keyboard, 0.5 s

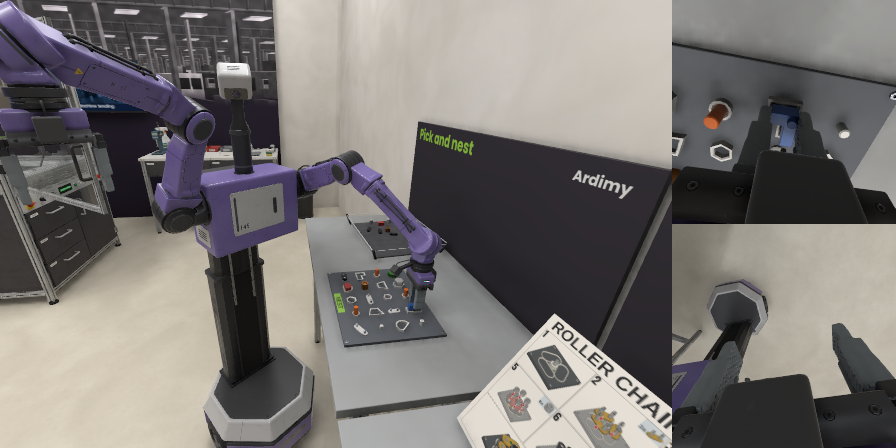R -434 146 479, 0 100 0, -71 0 -70, 94. L 262 594 788, 0 100 0, 15 0 -99, 26. Base. Camera 1515, 1 39 92, 100 -1 0

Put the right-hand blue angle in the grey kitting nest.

L> f5 x25
